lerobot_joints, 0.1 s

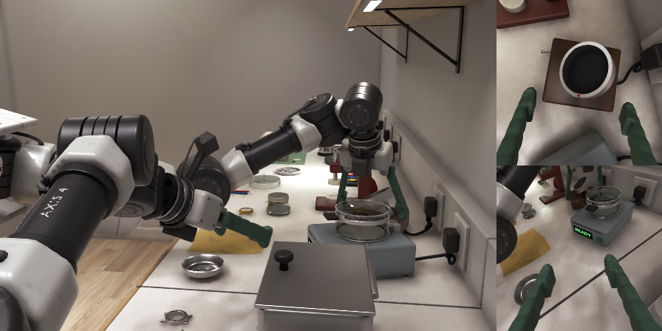R joints 125 -1 -70 100 -58 -32 -67, 573 252 130, 41 75 -52, 88 -48 0, 75. L joints 112 21 1 46 -36 -111 -99, 802 570 71, 13 35 -93, 93 -36 -1, 124. Torso joints 273. Camera 716 -479 410, -17 96 -23, 99 17 -2
{"right_j1.pos": 124.7, "right_j2.pos": -0.6, "right_j3.pos": -70.2, "right_j4.pos": 99.7, "right_j5.pos": -58.1, "right_j6.pos": -31.8, "right_j7.pos": -66.7, "right_grip.pos": 61, "left_j1.pos": 111.7, "left_j2.pos": 21.1, "left_j3.pos": 1.0, "left_j4.pos": 46.3, "left_j5.pos": -36.0, "left_j6.pos": -111.0, "left_j7.pos": -98.6, "left_grip.pos": 100, "t1.pos": 272.8}

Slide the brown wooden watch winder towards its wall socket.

{"right_j1.pos": 124.7, "right_j2.pos": -0.6, "right_j3.pos": -70.2, "right_j4.pos": 99.7, "right_j5.pos": -58.1, "right_j6.pos": -31.8, "right_j7.pos": -66.7, "right_grip.pos": 61, "left_j1.pos": 111.1, "left_j2.pos": 21.3, "left_j3.pos": 1.1, "left_j4.pos": 46.5, "left_j5.pos": -36.2, "left_j6.pos": -110.6, "left_j7.pos": -98.6, "left_grip.pos": 100, "t1.pos": 272.8}
